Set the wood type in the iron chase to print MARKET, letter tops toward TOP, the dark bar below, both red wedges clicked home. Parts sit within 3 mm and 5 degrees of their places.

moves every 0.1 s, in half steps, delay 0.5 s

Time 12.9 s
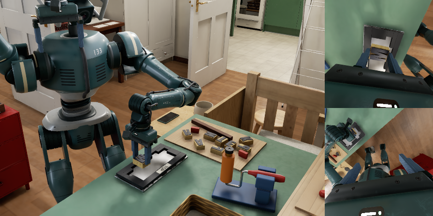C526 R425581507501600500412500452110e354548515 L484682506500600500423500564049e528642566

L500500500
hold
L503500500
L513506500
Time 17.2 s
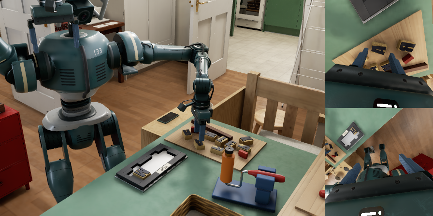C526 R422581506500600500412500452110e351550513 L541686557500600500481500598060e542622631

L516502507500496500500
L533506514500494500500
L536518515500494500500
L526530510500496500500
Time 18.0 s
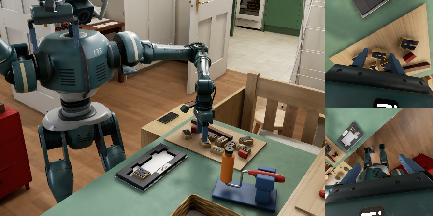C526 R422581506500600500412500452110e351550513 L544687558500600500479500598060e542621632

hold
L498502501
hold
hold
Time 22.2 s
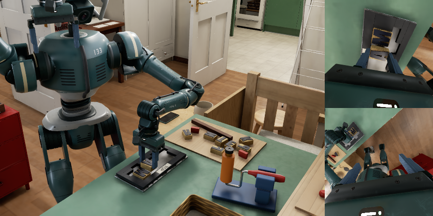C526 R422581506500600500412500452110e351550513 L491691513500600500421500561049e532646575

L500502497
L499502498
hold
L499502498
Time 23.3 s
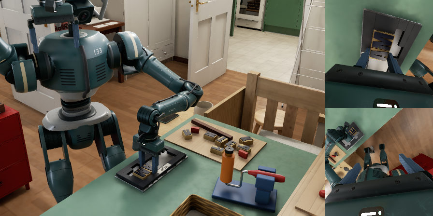C526 R422581506500600500412500452110e351550513 L491695512500600500421500561049e531648575

L504464505
L512450521500504500500e521472513
L526446541500512500500
L543456568500520500500
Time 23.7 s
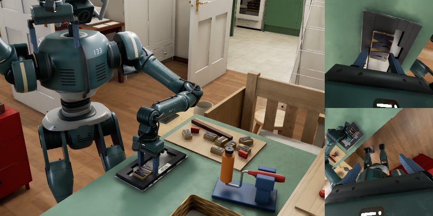C526 R422581506500600500412500452110e351550513 L491695512500600500421500562057e531648574

L554470588500526500500
L560482598500528500500
L563490601502530499503
L563496601502530499500
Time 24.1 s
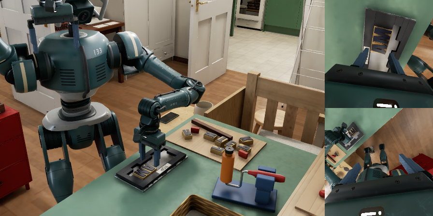C526 R422581506500600500412500452110e351550513 L493687515500600500423500564057e533645575

L563502601502530499500
L561504602502530499500
L562504600500528500500
L559506594500526500500
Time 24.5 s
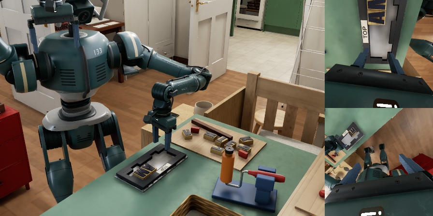C526 R422581506500600500412500452110e351550513 L504681534500600499436501577057e541638594

L553508586502524499500
L544512572502522499500
L536516556502518499500
L522522536502510499500
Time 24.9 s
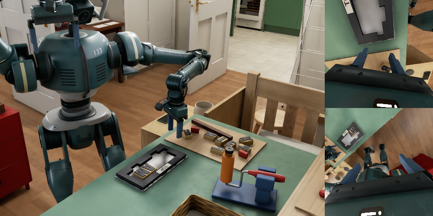C526 R422581506500600500412500452110e351550513 L516681553500600499453501588060e544627623

L511522517500504500500
L504516505
L500508500
hold
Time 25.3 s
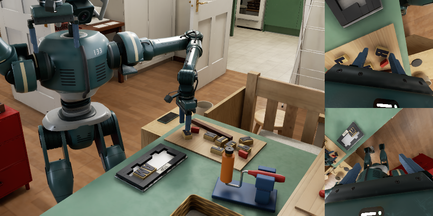C526 R422581506500600500412500452110e351550513 L528683573500600499471501596060e537611644

hold
hold
L502516499
L502532499500502500500
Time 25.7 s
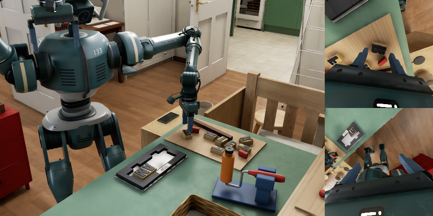C526 R422581506500600500412500452110e351550513 L530687577500600499474501597060e534607647

L502536499
L500528500
L500518500
L500508500
hold
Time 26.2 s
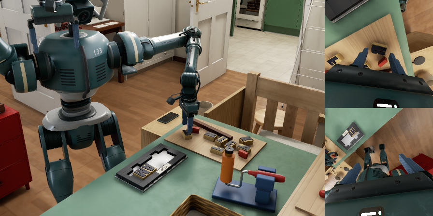C526 R422581506500600500412500452110e351550513 L530688577500600499474501597060e535608647

hold
L500500500500500500479
hold
hold
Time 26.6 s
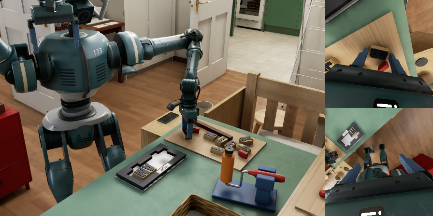C526 R422581506500600500412500452110e351550513 L530694577500600500475500597060e536610645

hold
L500488500
L500468500
L495452491500496500500
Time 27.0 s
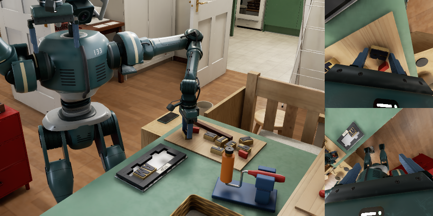C526 R422581506500600500412500452110e351550513 L530695576500600500475500597055e536610645

L484446474500490500500
L468450449501482502500
L452462420501474502500
L440476399500468500500e542584390
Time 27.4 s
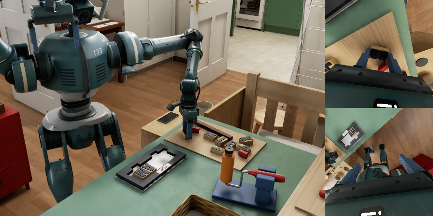C526 R422581506500600500412500452110e351550513 L530695576500600500475500597049e536610645

L434486391500464500500
L432494390498462501500
L431500391498462501500
L433504394498464501500
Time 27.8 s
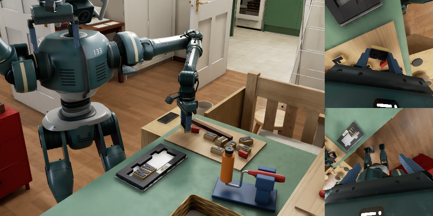C526 R422581507500600500412500452110e351550513 L526683571500600500468500595049e537612643

L436508400498466501500
L443514412500470500500
L455520430500476500500
L471524452498484501500
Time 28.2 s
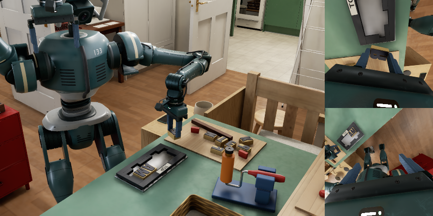C526 R422581506500600500412500452110e351550513 L513680548500600500445500583049e544630616

L484528474498492501500
L494524489
L499514498
hold
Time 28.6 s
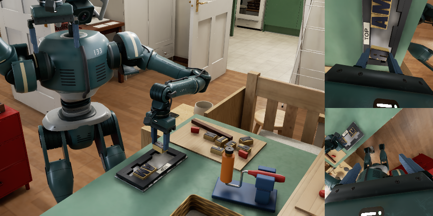C526 R422581506500600500412500452110e351550513 L502681529500600500428500569049e540640588

hold
L500500500
hold
hold
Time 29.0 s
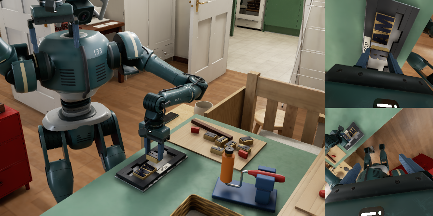C526 R422581506500600500412500452110e351550513 L496687520500600500421500561049e536644581

L500506500
L501514502500498500500
L501524502
L502528499
L500524497
L499518498
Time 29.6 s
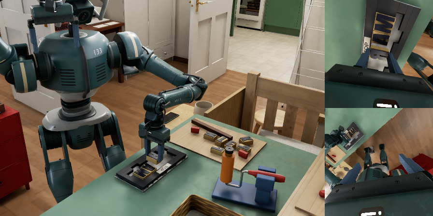C526 R422581506500600500412500452110e351550513 L496688520500600500421500561049e536644582

L499512496
L499506493
L499502493
hold
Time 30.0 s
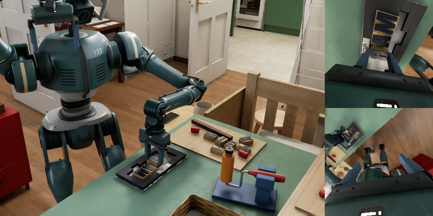C526 R422581506500600500412500452110e351550513 L496693520500600500420500561049e535645583

hold
hold
L500500500500500500510
L500500500500500500508
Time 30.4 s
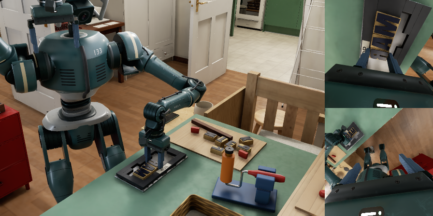C526 R422581506500600500412500452110e351550513 L496695519500600500420500560049e535647582

hold
hold
L500490500
L500470500
L512452505500486500500
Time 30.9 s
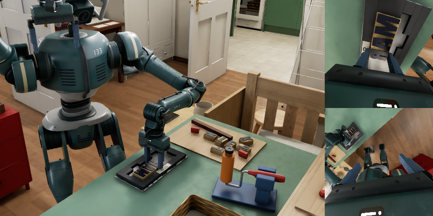C526 R422581506500600500412500452110e351550513 L496695518500600500420500561054e535647582

L530442514500464500500
L549448522500442500500
L563466529498424501500e523476546
L569484534500412503503
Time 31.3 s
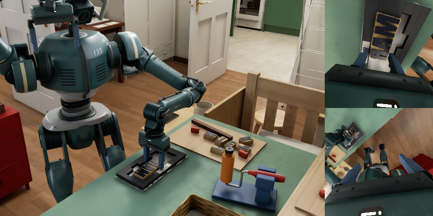C526 R422581506500600500412500452110e351550513 L496694518500600500420500561057e535646582

L572492534500410503500
L572498534501410502500
L574502533501408502500
L574502533501410502500
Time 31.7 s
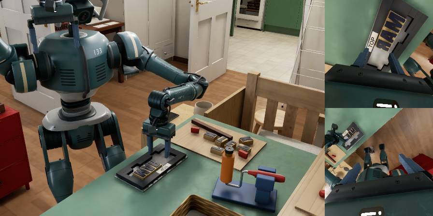C526 R422581506500600500412500452110e351550513 L502683521500600500408500540057e538642585

L572500534501410502500
L572500534500410500500
L572502534500410500500
L572502534500410500500e504476543
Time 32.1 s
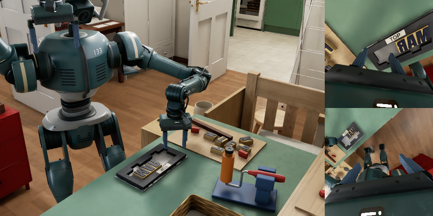C526 R422581506500600500412500452110e351550513 L517681529500600499403500475060e542639598

L572500534498410501500
L574500533498408501500
L572502534501410502500
L572500534501410502500
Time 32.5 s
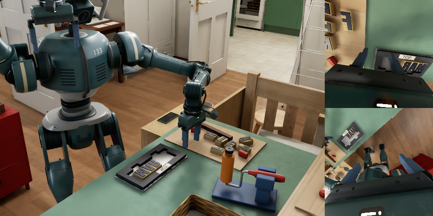C526 R422581506500600500412500452110e351550513 L531681535499600500434500425060e543636609

L572502534500410500500
L574500533500410500500
L572502534500410500500
L573500535500410500500
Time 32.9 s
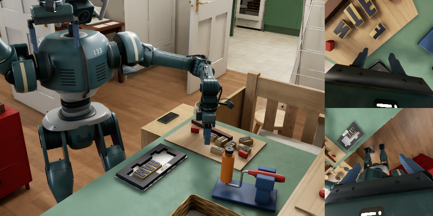C526 R422581506500600500412500452110e351550513 L548681543500600499504499400060e543632618

L572502534500410500500
L570502531500412500500
L567506531500416500500
L559510527500426500500e500496497
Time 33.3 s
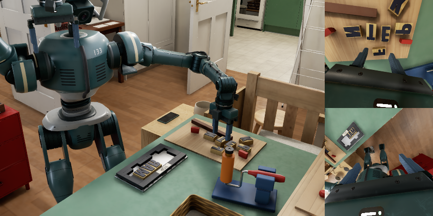C526 R422581506500600500412500452110e351550513 L563681551500600500566500425060e543630623

L549514522500440500500
L535518518502456499500
L519524510502474499500
L509522505
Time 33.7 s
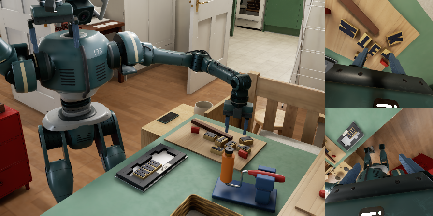C526 R422581506500600500412500452110e351550513 L577681558499600500597500474060e543629624

L503512500499498498500
L500506500
L500502500500500500500
hold
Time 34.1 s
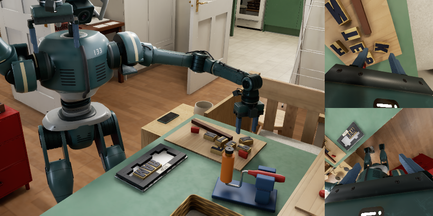C526 R422581506500600500412500452110e351550513 L589684563499600500596501528060e543629622

hold
hold
L500514500
L500528500
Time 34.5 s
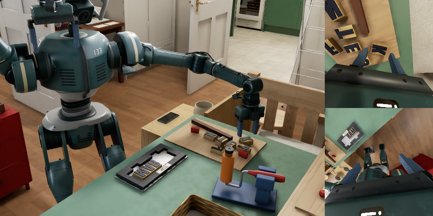C526 R422581506500600500412500452110e351550513 L591687564500600500594500533060e543630622

L500532500
L500526500
L500516500
L500506500
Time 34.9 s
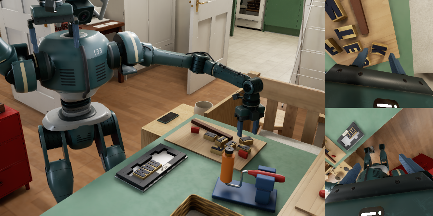C526 R422581506500600500412500452110e351550513 L591687564500600500594500533060e543630622

hold
hold
L500500500500500500479
hold
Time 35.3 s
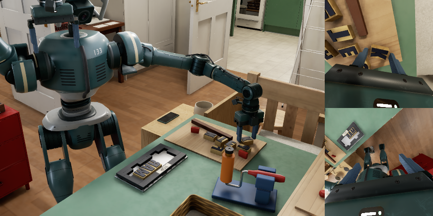C526 R422581506500600500412500452110e351550513 L591694564500600500594500533060e543632621

hold
hold
L500496500
L500480500
L499458498500504500500
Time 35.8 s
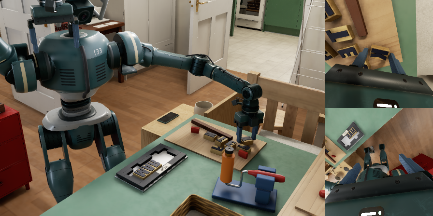C526 R422581506500600500412500452110e351550513 L591694564500600500594500533057e543632621

L485442494500520500500
L469440487500540500500
L451452481500564500500
L438470476500582500500
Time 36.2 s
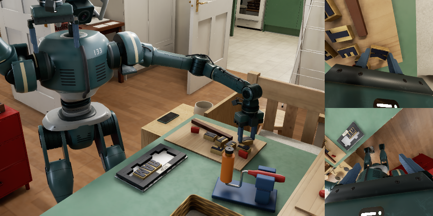C526 R422581506500600500412500452110e351550513 L591694564500600500594500533049e543632621

L430486472500590500500
L429494470500590500500
L430500472500592500500
L430500472500592500500
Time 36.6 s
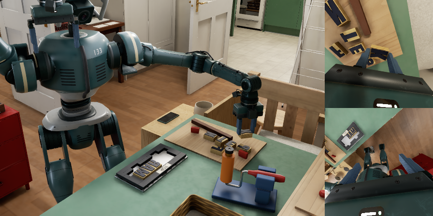C526 R422581506500600500412500452110e351550513 L587683563500600500598500518049e543629623

L429500470500592500500
L429500470502592499500
L430500472502592499500e503504482
L430498472500592500500
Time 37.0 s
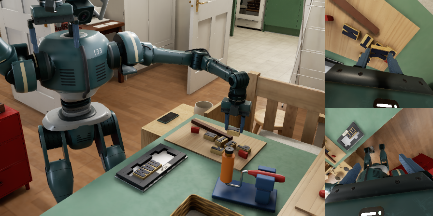C526 R422581506500600500412500452110e351550513 L573679557500600500590499456049e543627625

L430498472500592500500
L430500472500590500500
L430500469500592500500
L432498471502592499500
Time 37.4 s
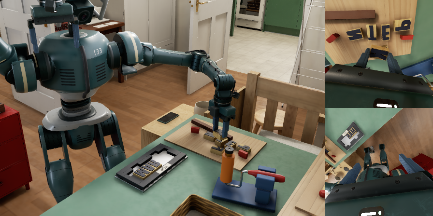C526 R422581506500600500412500452110e351550513 L558679551501600500541499409049e543629624

L430498472502590499500
L429500473500592500500
L430500472500592500500
L430500472499592498500
